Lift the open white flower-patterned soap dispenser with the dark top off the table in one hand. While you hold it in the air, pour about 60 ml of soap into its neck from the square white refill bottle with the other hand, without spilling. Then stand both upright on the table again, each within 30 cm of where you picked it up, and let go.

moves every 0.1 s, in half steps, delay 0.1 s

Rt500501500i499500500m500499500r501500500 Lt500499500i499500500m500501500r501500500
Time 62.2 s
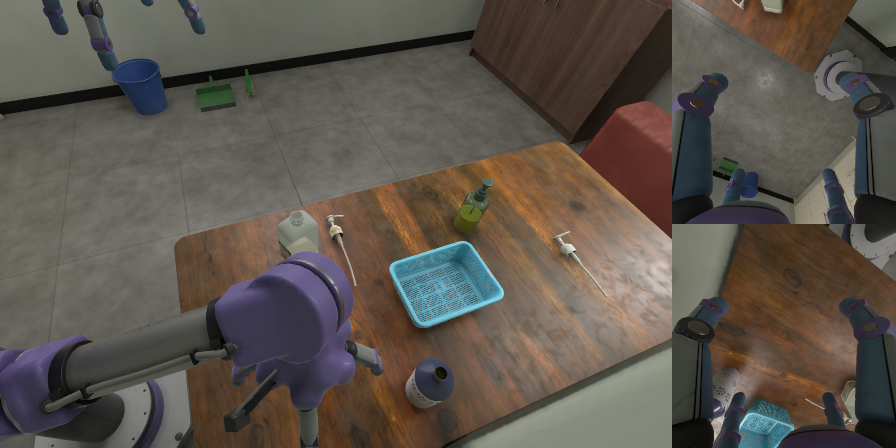C554 R492646280500600500493500600195t500390679i609500679m500609679r391500679 L415569398500600500507500400195t500610679i610500679m500390679r390500679

R504500502500498500500t500512500i488500500m500488500r512500500 L503502499496496500500t500488500i488500500m500512500r512500500
R508500502501496498500 L505504498490490502500i488500500m500512500r512500500
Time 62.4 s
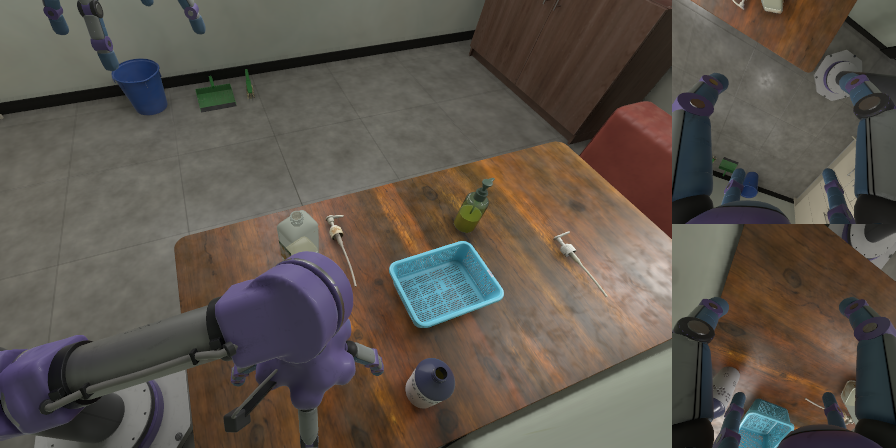C554 R492646280500600500492500600191t500395679i605500679m500605679r395500679 L415569398500600499508499400192t500606679i606500679m500394679r394500679

R515500505504490497500t500510499i490500499m500490499r510500499 L512508499480480504500t500490500i489500500m500511500r511500500
R523500507504486497500t500506499i490500499m500490499r510500499 L519510498470470505500t500494500i489500500m500511500r511500500
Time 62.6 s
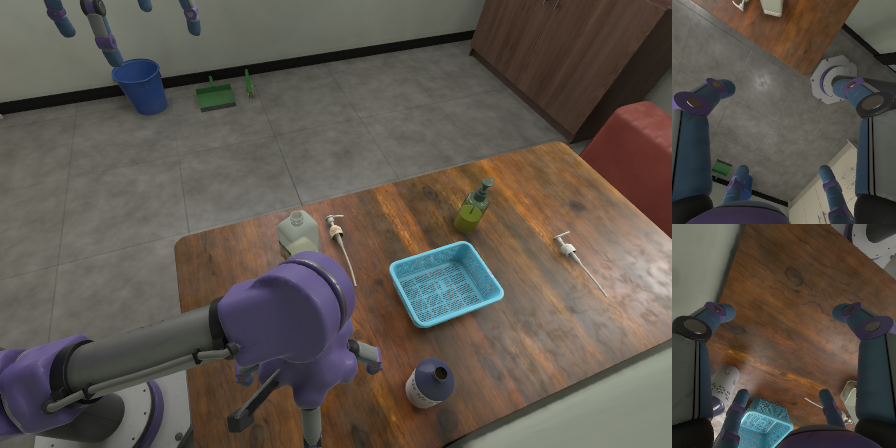C554 R493646281501600501489499599174t500403679i597500679m500597679r403500679 L416570397499600493515493401175t500597679i597500679m500403679r403500679

R535500511504480496500t500505500i489500500m500489500r511500500 L522518496458462508500t500495500i489500500m500511500r511500500
R542500514506476492500t500505500i488500500m500488500r512500500 L526524493447454512500t500495500i489500500m500511500r511500500
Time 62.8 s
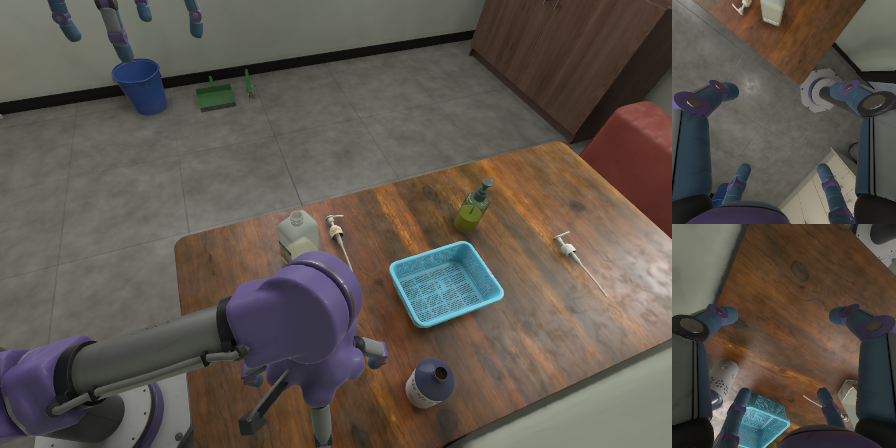C554 R497646282502600502482498598163t500407679i590500679m500590679r410500679 L419571396499598478528480406164t500593679i590500679m500410679r410500679

R551498514506474487500t500507500i487500500m500487500r513500500 L529528488439452514500t500493500i496500500m500504500r504500500
R561496517506472483500t500508500i488500500m500488500r512500500 L528530485436452515500t500492500i496500500m500504500r504500500
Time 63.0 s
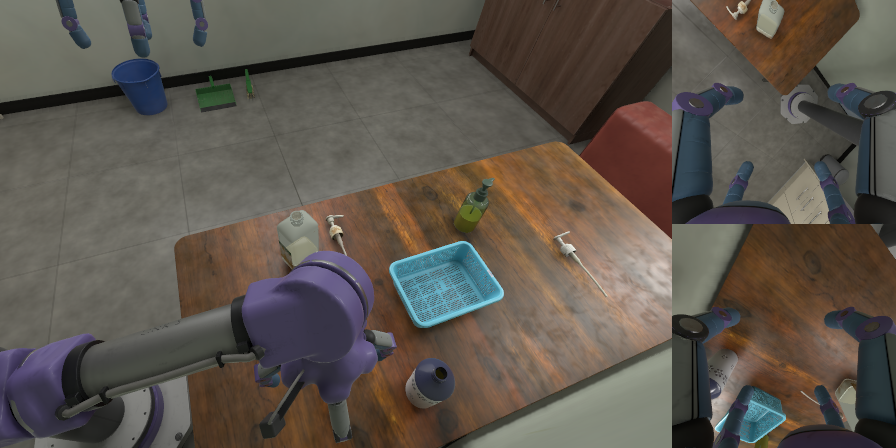C554 R502646284505600505473497596152t500411679i582500679m500582679r418500679 L422574394500590457546462419155t500590679i585500679m500415679r415500679

R568494516505470480500t500509500i495500500m500495500r505500500 L527532482436452517500t500492500i496500500m500504500r504500500
R572492514503472477500t500509500i495500500m500495500r505500500 L528532480435454519500t500501500i493500500m500507500r507500500
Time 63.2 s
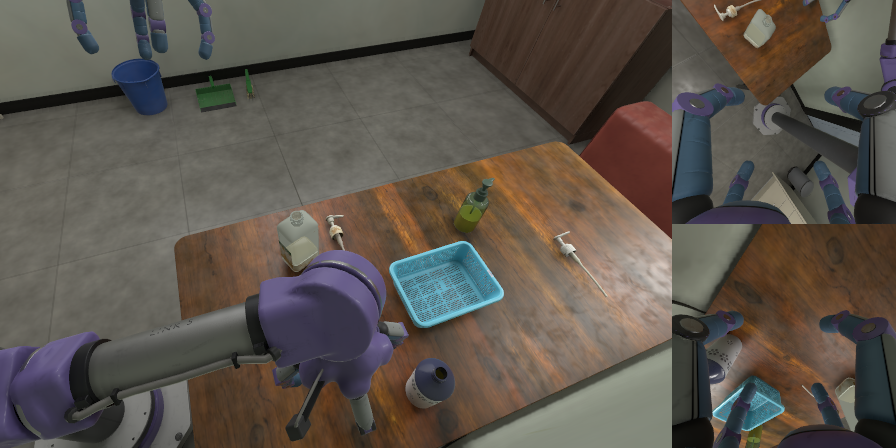C554 R509645286510599507462497593140t500416679i576500679m500576679r424500679 L425577392504578438561449439148t500584679i583500679m500417679r417500679

R573490510498474472500t500509500i496500500m500496500r504500500 L529532479433456518500t500491500i479500499m500521499r521500499
R574490504491478469500t500498500i498500500m500498500r502500500 L530530477433456518500t500497500i500500499m500500499r500500499
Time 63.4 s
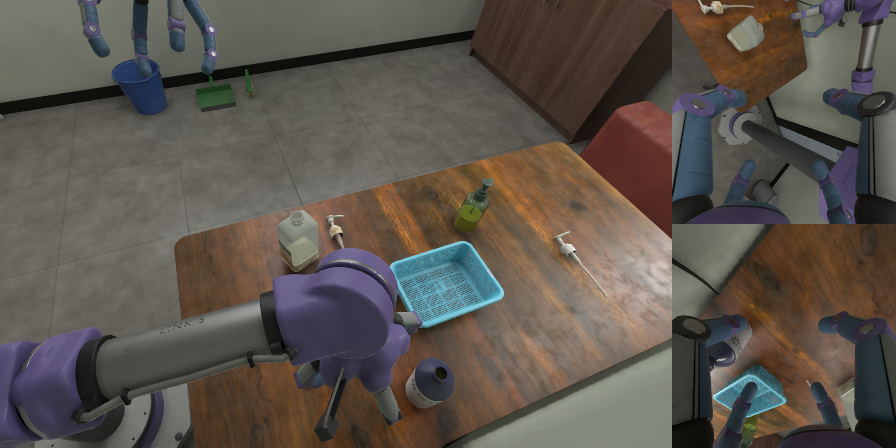C554 R517644287518598508453501589132t500422679i574500679m500574679r426500679 L428579389510562422572442463139t500583679i575500679m500425679r425500679

R569488501488480467500t500505500i487500499m500487499r513500499 L529528479435458519500t500491500i494500500m500506500r506500500
R566486497483482467500t500504500i499500500m500499500r501500500 L530526480439462519500t500502499i510500500m500490500r490500500
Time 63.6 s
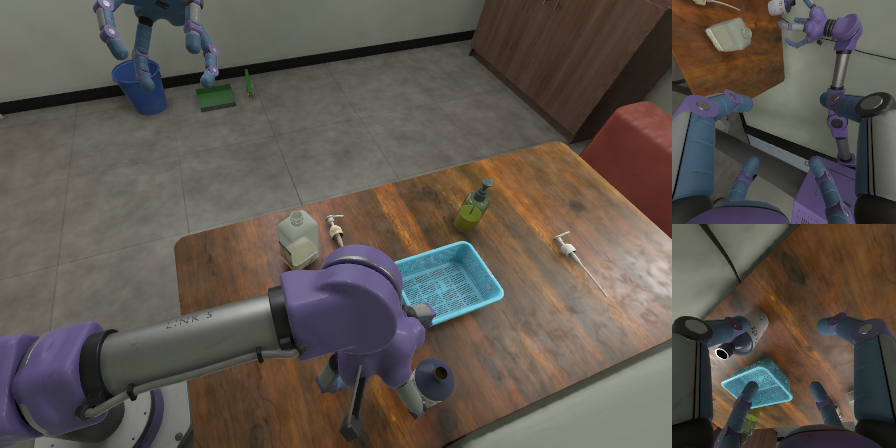C554 R524643287528596506448510585130t500422679i571500679m500571679r429500679 L431581387519542412580441490133t500579679i574500679m500426679r426500679

R559488494482486469500 L528524480447466516500
R544490497486490475500t500502500 L520518488461474512500t500504500
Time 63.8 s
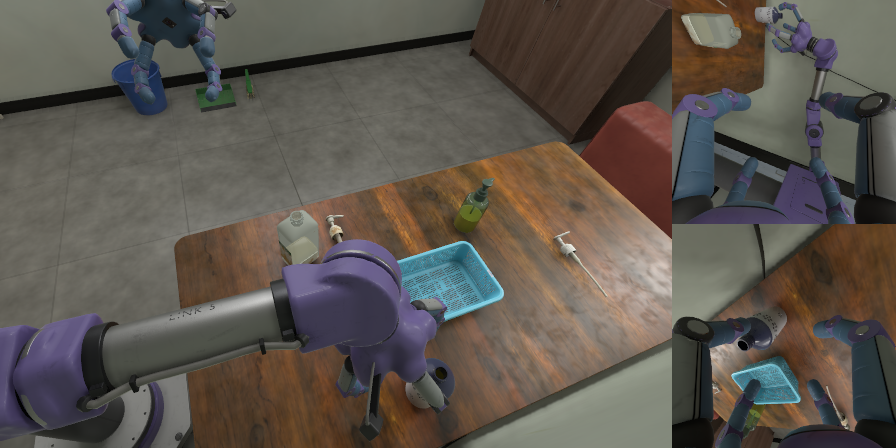C554 R531642286538592502445521581125t500426679i570500679m500570679r430500679 L434583384529526408584447511139t500580679i578500679m500422679r422500679

R529492501488494483500 L515512492471480508500
R523492498489496486500 L515510492479484507500
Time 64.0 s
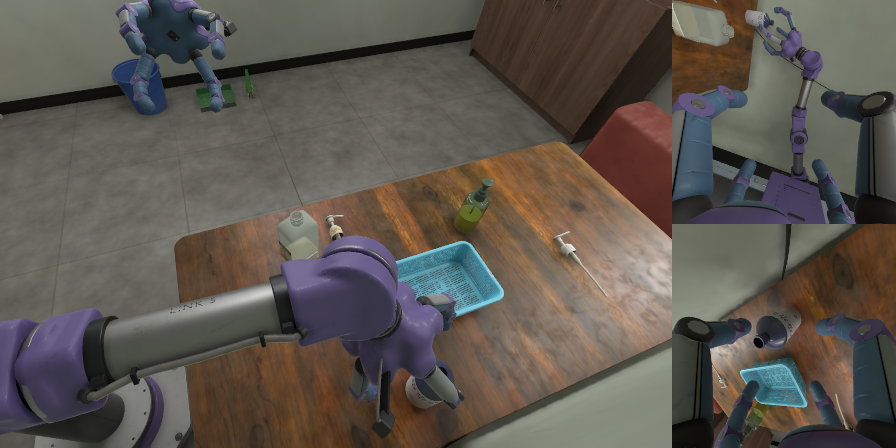C554 R534641286544590499444528578126t500427679i572500679m500572679r428500679 L436584384535516408584451523142t500581679i580500679m500420679r420500679

R521492497489496486500 L513510491480486508500
R521494497489494486500 L513510493479486507500
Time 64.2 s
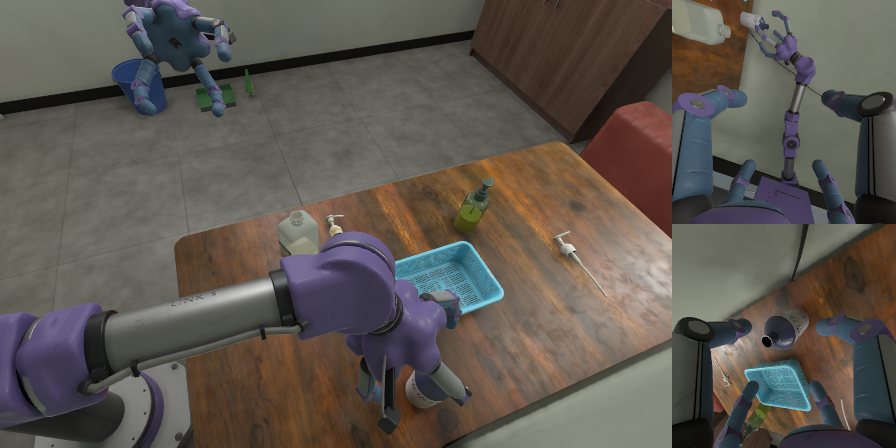C554 R537639286549587496445535575126t500427679i572500679m500572679r428500679 L438585383540509409584457532143t500581679i581500679m500419679r419500679

R523492498490494484500 L513512491475484510500
R537484498483490476500 L521520488461474519500
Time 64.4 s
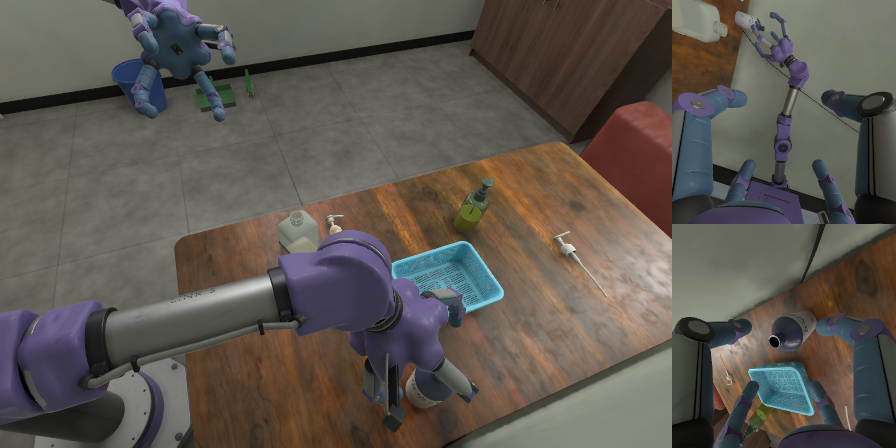C554 R539639285553585494445539573126t500427679i572500679m500572679r428500679 L439586382544504410584462539143t500581679i581500679m500419679r419500679

R548474497475486465500 L529530483445464528500
R555466501471484459500 L532540480437458536500
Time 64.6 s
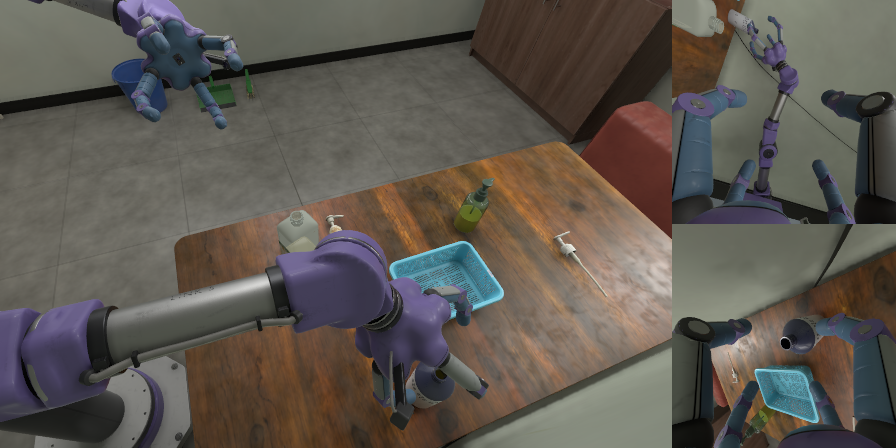C554 R544636285563577490447552567126t500427679i572500679m500572679r428500679 L442588381554492416581479555143t500581679i581500679m500419679r419500679

R552468504472482457500 L531542478436458539500
R547468508476480454500 L530548475438460543500
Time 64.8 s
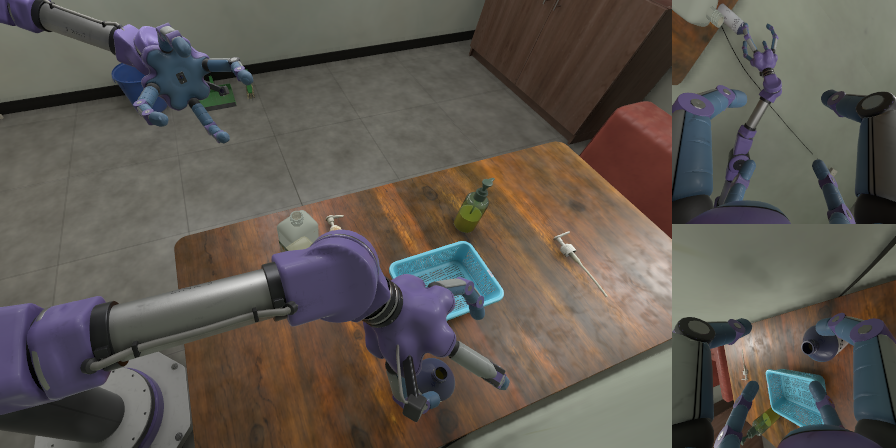C554 R551631285577563488453568555126t500427679i572500679m500572679r428500679 L447593379571480432571511570143t500581679i581500679m500419679r419500679

R542472510478478455500 L526552475438462547500
R534476513480476454500 L524554474439464550500
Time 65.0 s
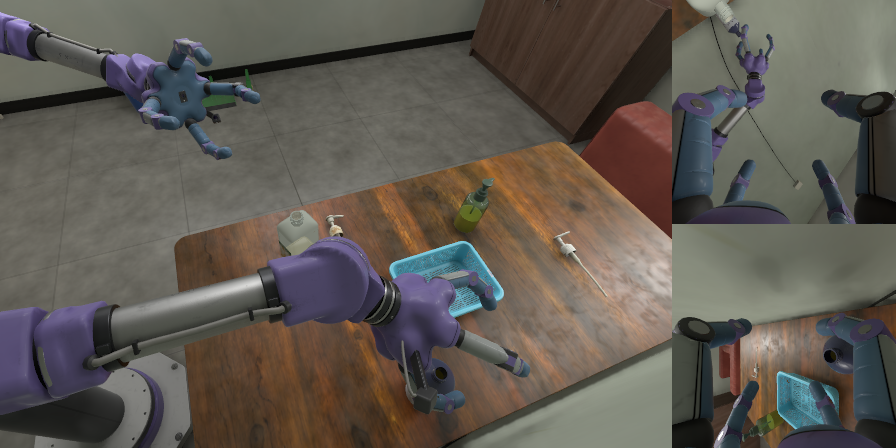C554 R555629286584553489458577549126t500427679i572500679m500572679r428500679 L449597377579479443561531573143t500581679i581500679m500419679r419500679

R525480513484472456500 L522554475440466553500
R510492512488470458500 L522550479440468553500
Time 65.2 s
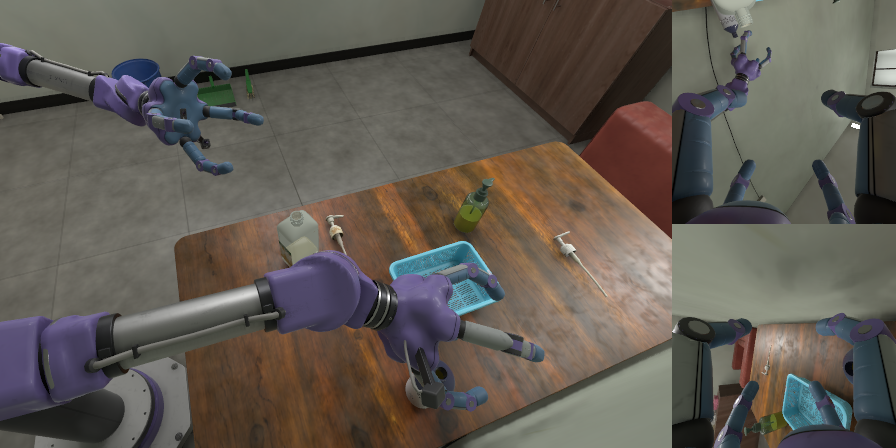C554 R558626288592539495466585540126t500427679i572500679m500572679r428500679 L452603375589483457544557569143t500581679i581500679m500419679r419500679

R498494508490468462500 L519546485441470551500
R486500506491470469500 L517538493448474541500
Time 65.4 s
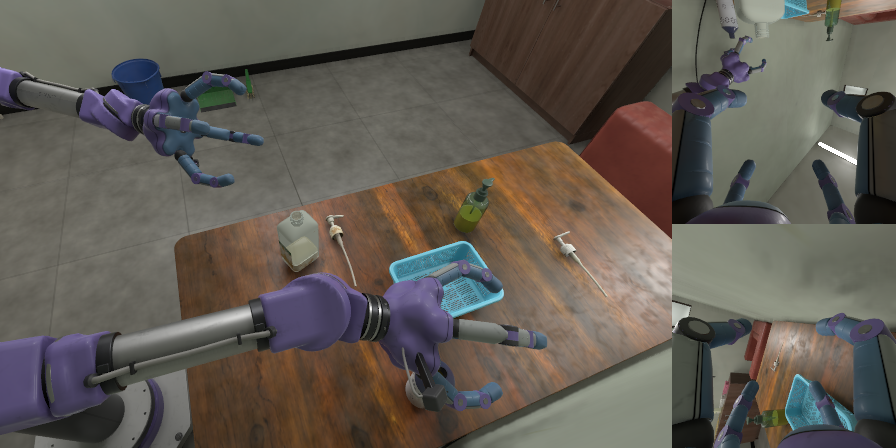C554 R558625289596527504474590534126t500427679i572500679m500572679r428500679 L454608374595491471525578558143t500581679i581500679m500419679r419500679

R479500501495476475500 L513528500454478533500
R478500500496478478500 L513522505459478529500
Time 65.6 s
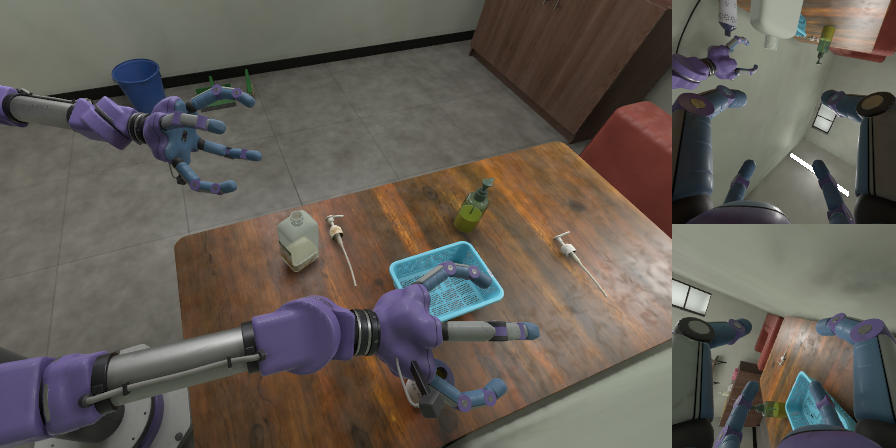C554 R556624290598518512479593529126t500427679i572500679m500572679r428500679 L456612374598498479511589544143t500581679i581500679m500419679r419500679

R476500499496480482500 L510516507462482526500
R473498495496482485500 L508514506467486521500
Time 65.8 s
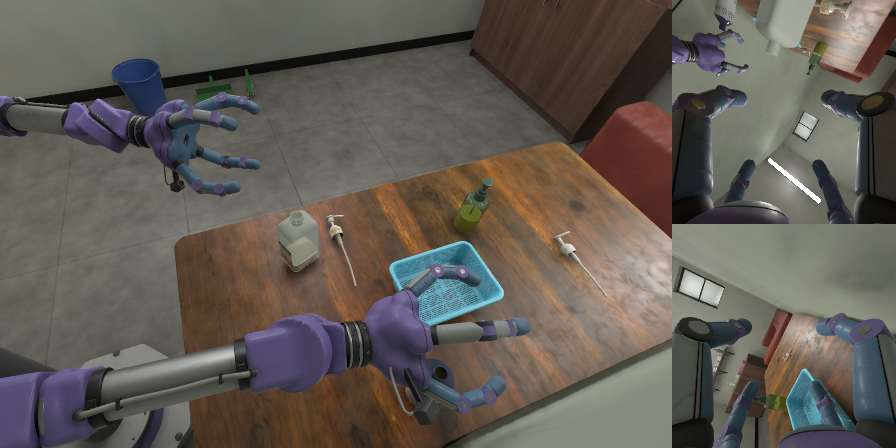C554 R554624290597512519483595526126t500427679i572500679m500572679r428500679 L457614375599505486500595531143t500581679i581500679m500419679r419500679

R471496495498484486500 L507514508469488518500
R471496495497484487500 L508512506470488516500
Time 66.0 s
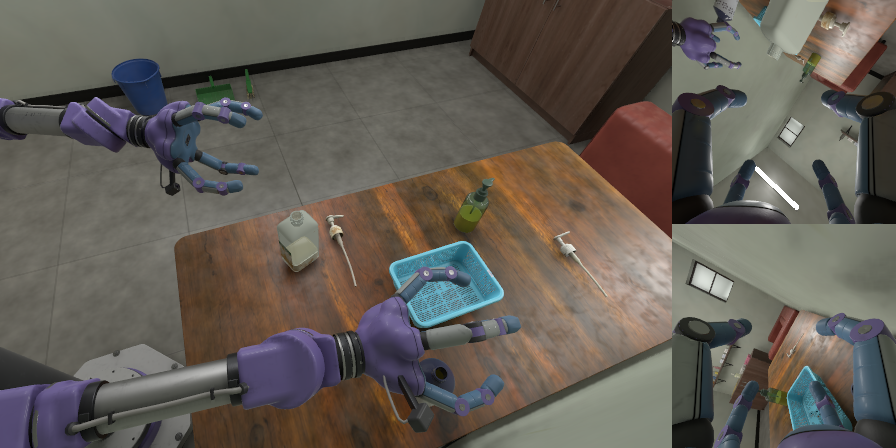C554 R551624290597508524486596524126t500427679i572500679m500572679r428500679 L458616376599510490493598520143t500581679i581500679m500419679r419500679

R462494495494480486500 L511516505461486520500
R445492493489476481500 L515524505444484526500
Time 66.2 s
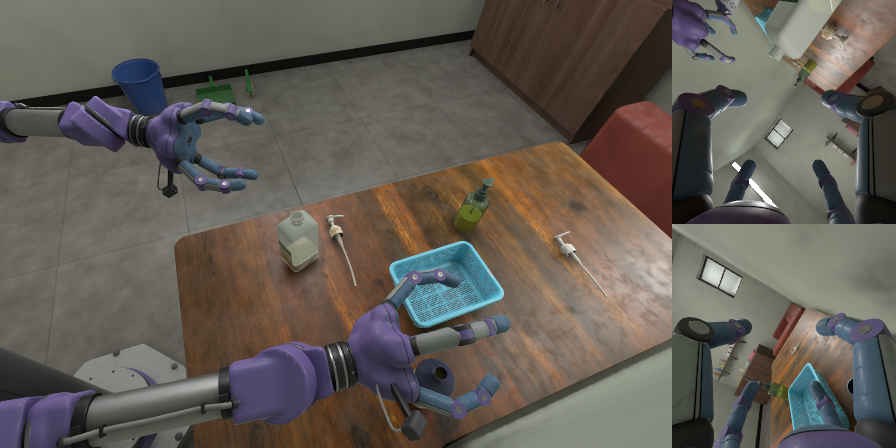C554 R548623290595504530489597521126t500427679i572500679m500572679r428500679 L459617377599515492485599506143t500581679i581500679m500419679r419500679

R429496489483472480500 L517528502430484532500
R424498491477472479500 L519532498425488534500
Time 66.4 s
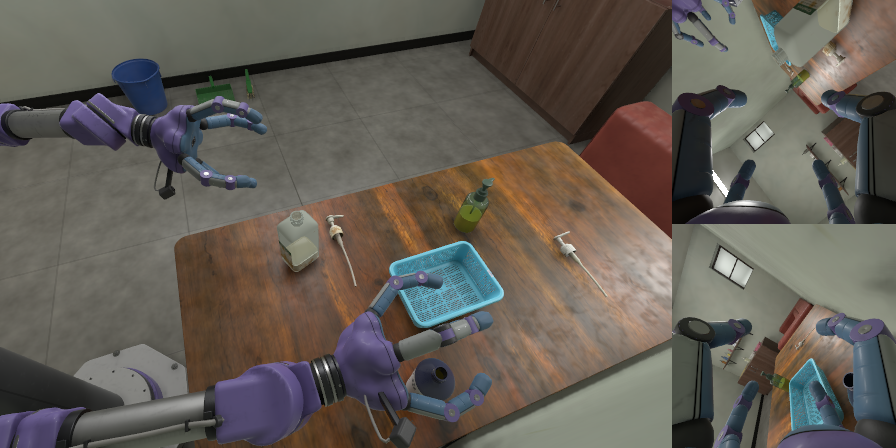C554 R541623289592499539494599515126t500427679i572500679m500572679r428500679 L461621377597524493475595480143t500581679i581500679m500419679r419500679

R427506490470476480500 L518534491422492535500
R430518487462480483500 L517534488424496536500
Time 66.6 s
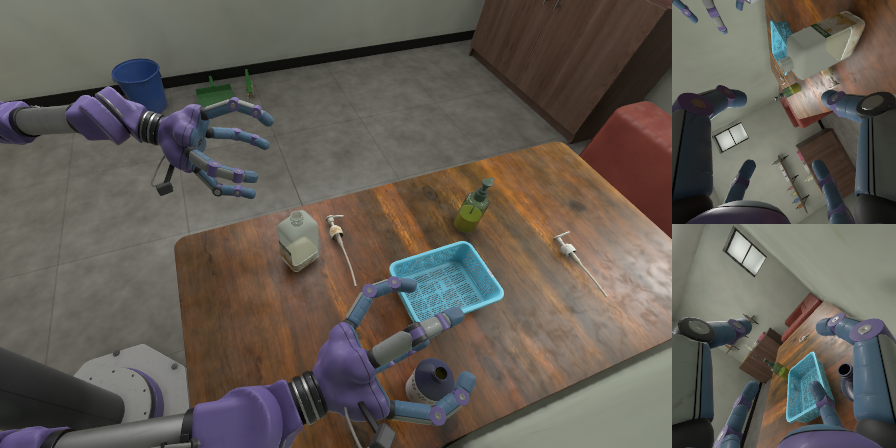C554 R533624289588498547500600504126t500427679i572500679m500572679r428500679 L462625376594532488466582453143t500581679i581500679m500419679r419500679

R439528487455484486500 L516534490426498536500
R453538483452490489500 L513532491425498538500
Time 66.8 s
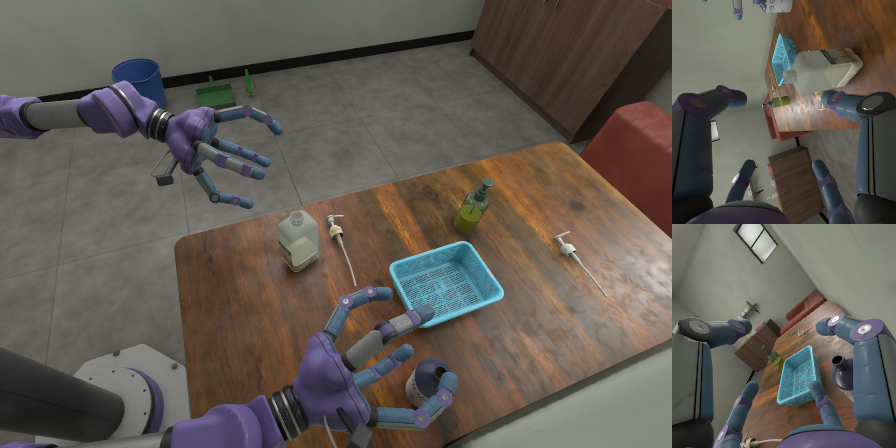C554 R525628287585503552506598484126t500427679i572500679m500572679r428500679 L464629374588541476456555429143t500581679i581500679m500419679r419500679

R467542481452494489500 L511532492424498540500
R479544478451498491500 L509530496426498541500
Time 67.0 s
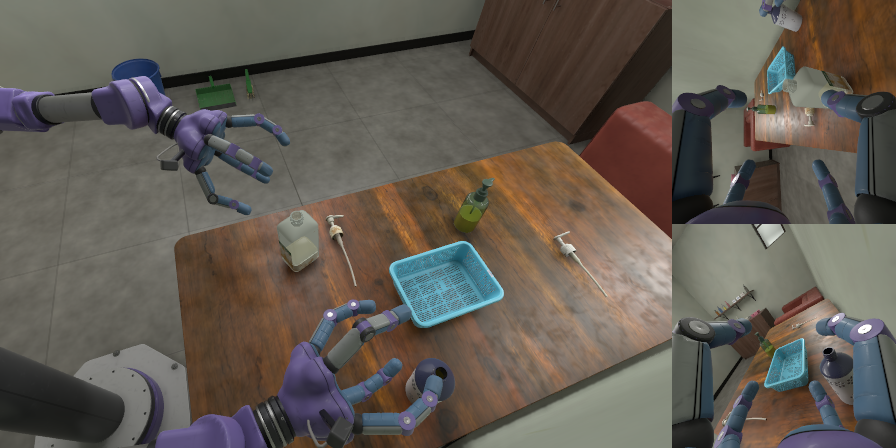C554 R522633285585509552510594467126t500427679i572500679m500572679r428500679 L465633373582545465451526417143t500581679i581500679m500419679r419500679

R490542475454502493500 L507528499427498542500
R496536473460504495500 L505526503426500541500
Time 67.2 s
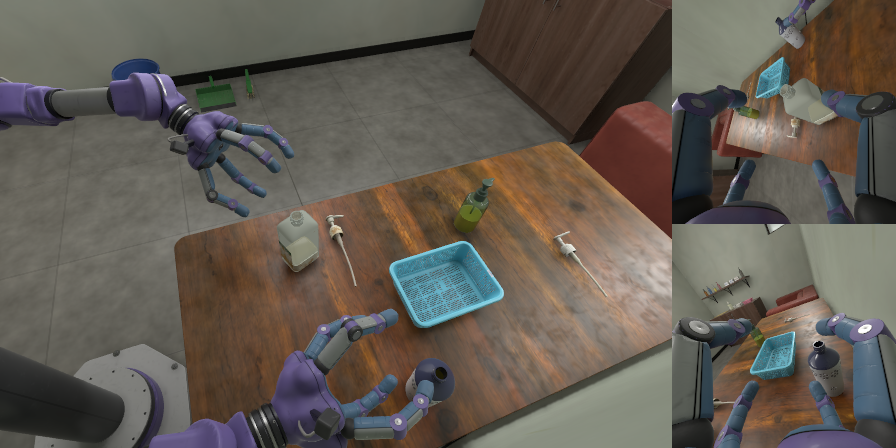C554 R521636283585514550512588455126t500427679i572500679m500572679r428500679 L465635373577546457450503414143t500581679i581500679m500419679r419500679

R499534475464504495500 L505524503427502537500
R502526479469504495500 L505520503430502532500
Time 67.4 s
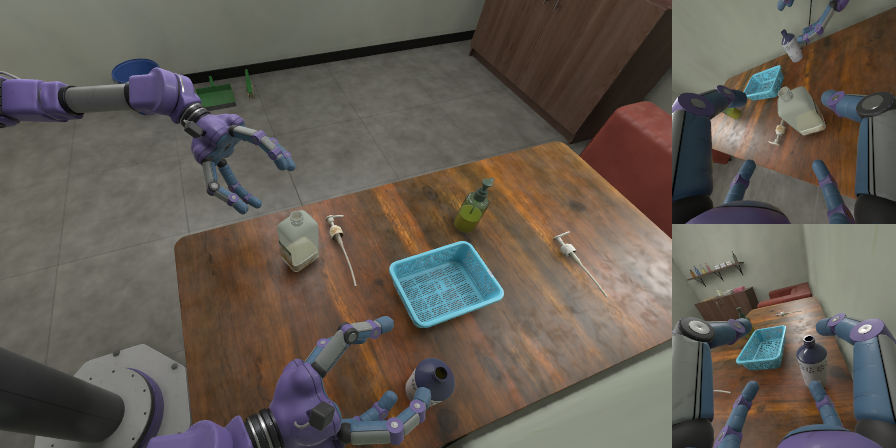C554 R521640280586519547513581443126t500427679i572500679m500572679r428500679 L466638373571543444451473417143t500581679i581500679m500419679r419500679

R503520481475504496500 L504516502438502525500
R503514486479504496500 L500516500450502520500
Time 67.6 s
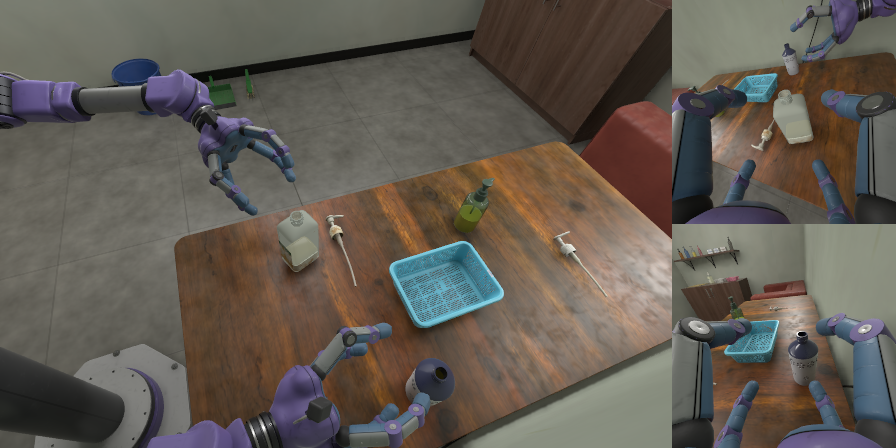C554 R521642278587522544514575435126t500427679i572500679m500572679r428500679 L466639373567535435455450426143t500581679i581500679m500419679r419500679

R503512490483504498500 L501512498462502514500
R502508492489502499500 L501510498471502508500
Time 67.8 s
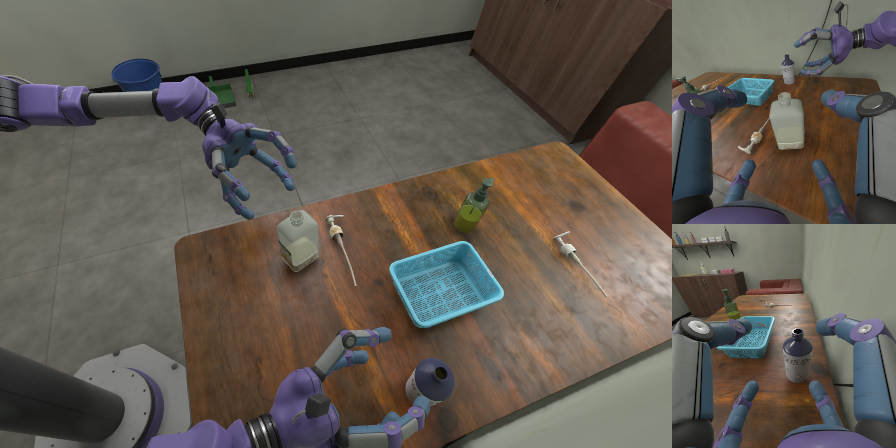C554 R522643277588523541514571430126t500427679i572500679m500572679r428500679 L466640372565529429457437435143t500581679i581500679m500419679r419500679

R501504494494502499500 L501506498482502504500
hold
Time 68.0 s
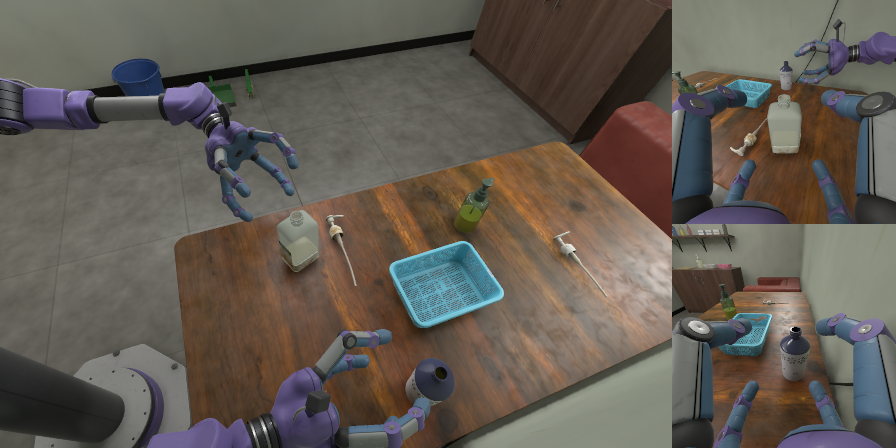C554 R522644276588524540514569429126t500427679i572500679m500572679r428500679 L466641372564524427458432440143t500581679i581500679m500419679r419500679

hold
hold
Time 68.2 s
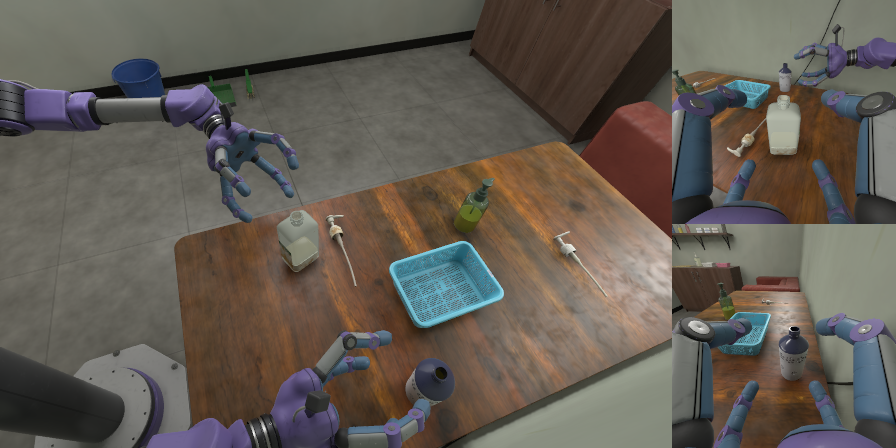C554 R522644276589524540513569428126t500427679i572500679m500572679r428500679 L466641372564524427458431441143t500581679i581500679m500419679r419500679

R508506502500502500500 L505506494
R517514502 L513516484
R533528501500506500500 L524530470500498500500
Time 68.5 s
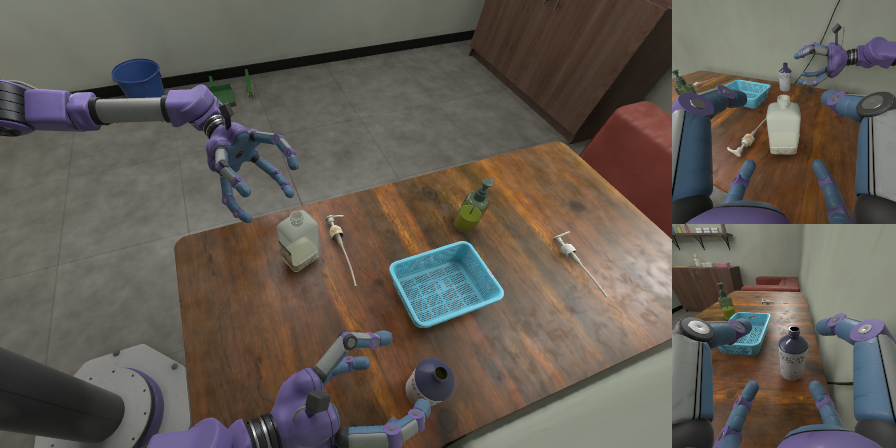C554 R524645276589524539513568428126t500427679i572500679m500572679r428500679 L467642371564524427458431441143t500581679i581500679m500419679r419500679

R545538500500508500500 L534540459
R552544504500510500500 L539546453502496501500
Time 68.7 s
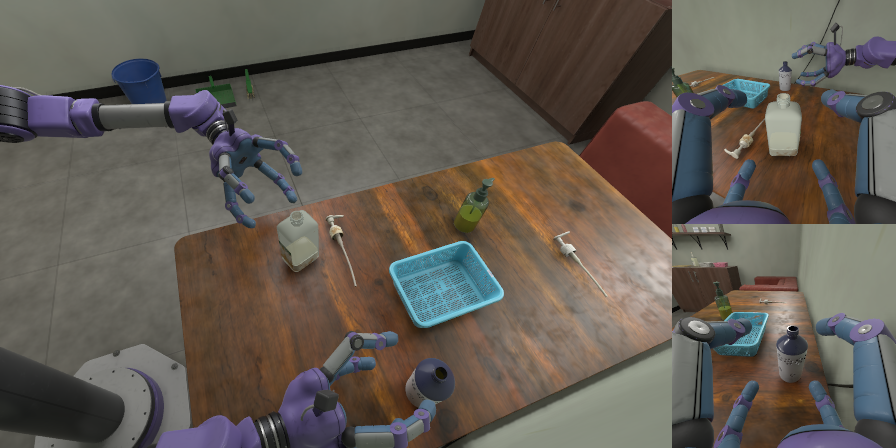C554 R527648276590524537511569428126t500427679i572500679m500572679r428500679 L470645368564524427458431441143t500581679i581500679m500419679r419500679

R552546504500508500500 L539544453
R542538505502506501500 L531536460
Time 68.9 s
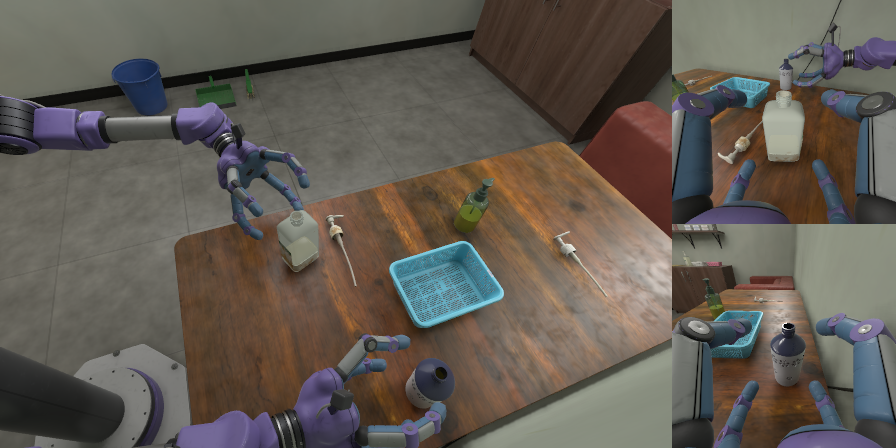C554 R532652277591524534509569428126t500427679i572500679m500572679r428500679 L474650363565524428459432440143t500581679i581500679m500419679r419500679

R533530505 L527526469500498500500
R526526506499502502500 L522520475
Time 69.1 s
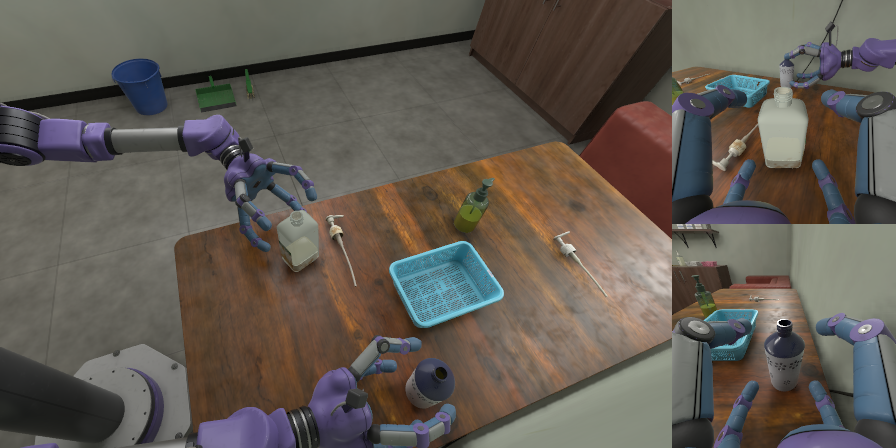C554 R536656277591524533508569428126t500427679i572500679m500572679r428500679 L477654359565524428459432440143t500581679i581500679m500419679r419500679

R522522505 L517518479
R520520505 L515514483
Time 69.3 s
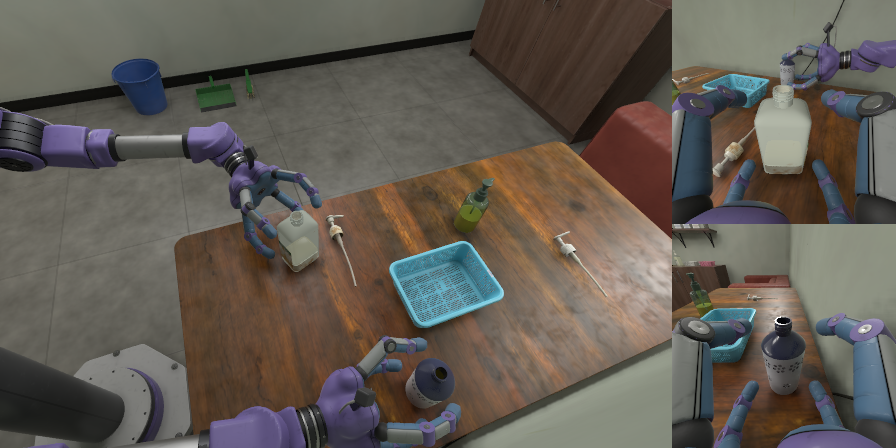C554 R539658278592524532508569428126t500427679i572500679m500572679r428500679 L479656356565524428459431440143t500581679i581500679m500419679r419500679

R516516504 L513510487
R513512502 L511510488
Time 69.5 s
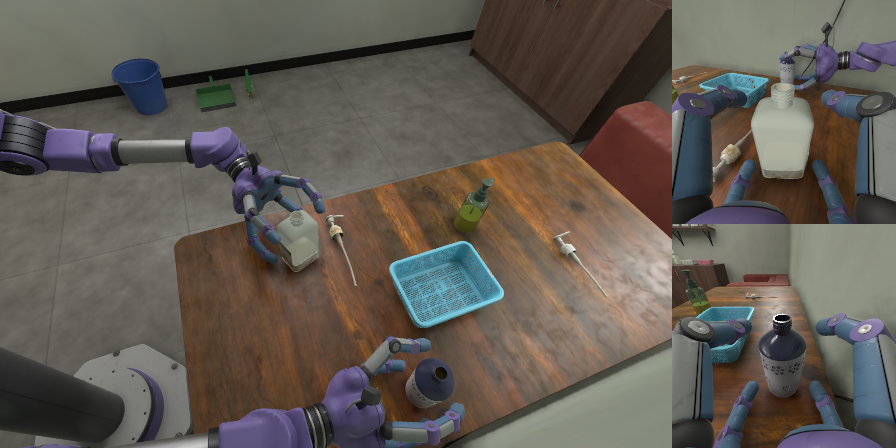C554 R541660278591524532507569428126t500427679i572500679m500572679r428500679 L481657355566524428459432440143t500581679i581500679m500419679r419500679

R508508502 L506506492
hold
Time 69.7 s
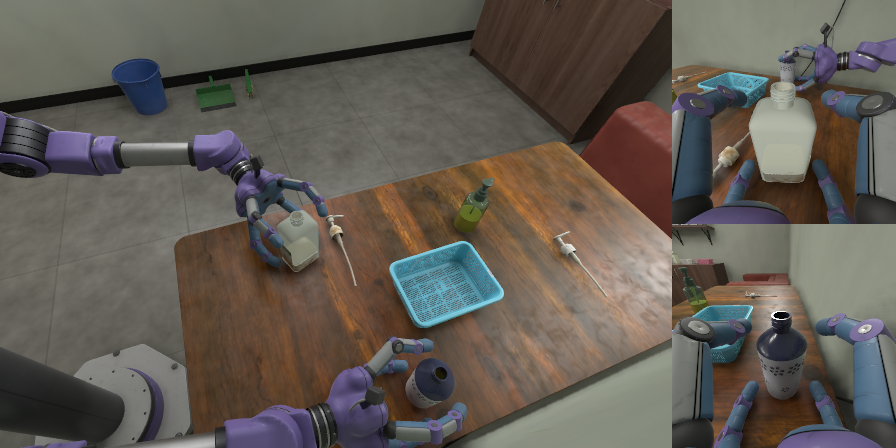C554 R542661278592524532507569428126t500427679i572500679m500572679r428500679 L482658353565524428459432440143t500581679i581500679m500419679r419500679

hold
L500500500
